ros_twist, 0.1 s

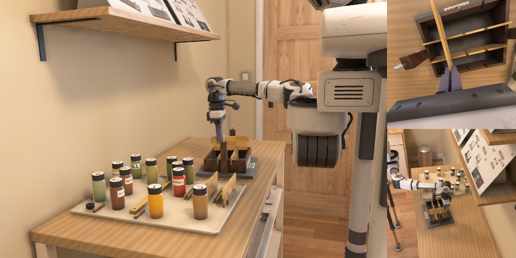R 617 -491 118, -6 0 -100, -8 100 0, 3. Base. Camera 249 817 422, 34 -92 -19, -94 -34 -4

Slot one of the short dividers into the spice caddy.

twist: {linear: {x: -0.004, y: 0.001, z: -0.021}, angular: {x: 0.01, y: -0.08, z: 0.00}}
gripper: {position: 0.000}
cmd_vel: {linear: {x: 0.000, y: 0.000}, angular: {z: 0.00}}
